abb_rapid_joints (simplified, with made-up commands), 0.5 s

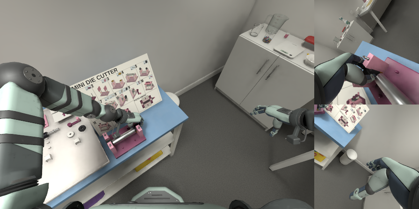R joints 139 105 58 119 71 1 -94, 389 -412 240, 2 -1 -100, 94 34 1, 81, tips 13 -10 103, 18 89 104, 4 90 105, -10 90 102. L joints 107 19 16 102 -16 2 -81, 463 102 73, 1 0 -100, -40 91 -1, 20, tips 14 -24 104, 17 -57 105, 3 -56 106, -11 -51 102. Torso joints 840. Base. Head 0 55. Camera 126 -2 743, 58 0 -82, -1 -100 0
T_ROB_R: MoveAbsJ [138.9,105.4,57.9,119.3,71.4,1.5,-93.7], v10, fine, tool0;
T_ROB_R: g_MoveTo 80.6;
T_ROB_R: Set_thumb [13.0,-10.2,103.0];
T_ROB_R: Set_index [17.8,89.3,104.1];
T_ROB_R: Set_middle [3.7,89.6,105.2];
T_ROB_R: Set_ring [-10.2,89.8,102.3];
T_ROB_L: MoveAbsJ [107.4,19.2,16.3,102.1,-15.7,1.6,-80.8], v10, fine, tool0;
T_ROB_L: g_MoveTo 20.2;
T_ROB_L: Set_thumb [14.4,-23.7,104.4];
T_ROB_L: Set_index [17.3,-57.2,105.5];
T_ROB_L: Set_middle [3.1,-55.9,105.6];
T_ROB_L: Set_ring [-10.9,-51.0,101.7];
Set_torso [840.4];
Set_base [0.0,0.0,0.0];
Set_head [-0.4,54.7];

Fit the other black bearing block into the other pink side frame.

T_ROB_R: Set_thumb [13.0,-10.3,102.9];
T_ROB_R: Set_index [17.8,88.7,104.1];
T_ROB_R: Set_middle [3.8,90.1,104.5];
T_ROB_R: Set_ring [-10.1,89.7,102.3];
T_ROB_L: MoveAbsJ [107.3,19.3,16.2,102.0,-15.8,1.6,-81.0], v10, fine, tool0;
T_ROB_L: g_MoveTo 26.7;
T_ROB_L: Set_thumb [13.6,-19.7,104.4];
T_ROB_L: Set_index [17.3,-61.2,105.6];
T_ROB_L: Set_middle [3.0,-59.5,105.7];
T_ROB_L: Set_ring [-10.9,-54.6,101.8];
